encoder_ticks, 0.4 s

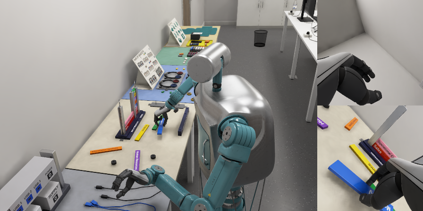R joints 89 118 -123 132 19 -32 69, 283 -475 50, 1 0 -100, 96 -27 1, 11, tips 15 29 124, 16 65 125, 7 44 64. L joints 35 21 -57 100 94 98 -101, 542 236 221, 70 70 -17, -13 -12 -98, 32, tips 14 -23 125, 21 -70 125, 4 -70 125. Torso joints 265. Base. Camera 445 1057 1005, -9 -88 -47, -99 13 -6
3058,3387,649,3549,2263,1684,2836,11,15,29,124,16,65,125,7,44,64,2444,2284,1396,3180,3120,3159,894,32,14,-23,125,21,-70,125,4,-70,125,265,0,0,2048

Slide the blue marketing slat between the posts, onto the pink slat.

3031,3371,688,3562,2256,1655,2789,0,17,46,118,18,47,119,7,45,62,2444,2284,1396,3181,3120,3159,894,32,14,-23,125,21,-70,125,5,-70,125,265,0,0,2048
